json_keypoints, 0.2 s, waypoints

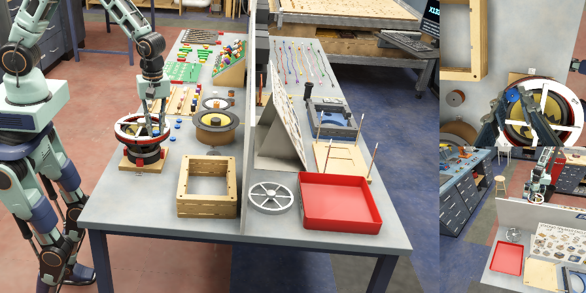R 483 -77 171, 1 1 -100, -93 -37 -1, 23. Base. Camera 739 -1230 831, -3 85 -53, 100 6 4
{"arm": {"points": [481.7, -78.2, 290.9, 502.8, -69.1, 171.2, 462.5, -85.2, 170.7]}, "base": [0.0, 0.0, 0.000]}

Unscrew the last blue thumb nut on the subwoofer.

{"arm": {"points": [480.9, -79.6, 291.9, 495.0, -64.4, 172.1, 469.7, -93.8, 171.7]}, "base": [0.0, -0.2, 0.000]}
